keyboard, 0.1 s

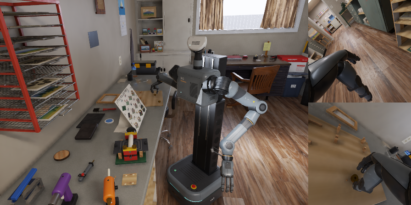R -20 770 2011, 1 100 0, -86 1 51, 38, tips 16 19 124, 26 74 125, 6 74 125, -13 40 66. L 388 934 869, 0 100 0, 18 0 98, 96, tips 17 13 122, 29 -106 123, 6 -107 125, -18 -107 121. Base. Camera 1568, -2 41 91, 100 4 0

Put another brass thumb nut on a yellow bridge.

R> a1 f7 w1 q1
